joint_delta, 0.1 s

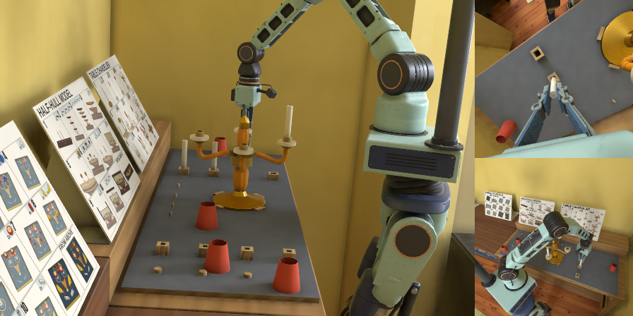R joints 41 44 19 98 -20 42 -10, 493 -233 928, 0 0 -100, 2 100 0, 14. Torso joints 439. Base. Camera 8 1759 1418, 24 -94 -26, -96 -26 6

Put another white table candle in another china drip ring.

R505461512506516534493494 B500500500
